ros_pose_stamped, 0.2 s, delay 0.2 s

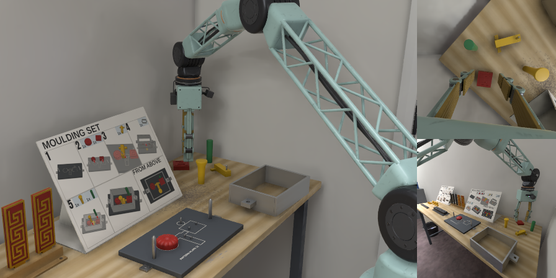R 463 -891 64, 0 0 -100, -4 100 0, 76. Base. Camera 515 907 702, -7 -95 -31, -100 6 2
pose: {position: {x: 0.4631, y: -0.8909, z: 0.0639}, orientation: {x: -0.022, y: 1.000, z: 0.001, w: 0.002}}
gripper: {position: 0.0756}
base: {forward: 0.0000, left: 0.0000, turn_left: 0.000}

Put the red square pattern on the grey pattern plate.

pose: {position: {x: 0.4637, y: -0.8939, z: 0.0340}, orientation: {x: -0.022, y: 1.000, z: 0.001, w: 0.002}}
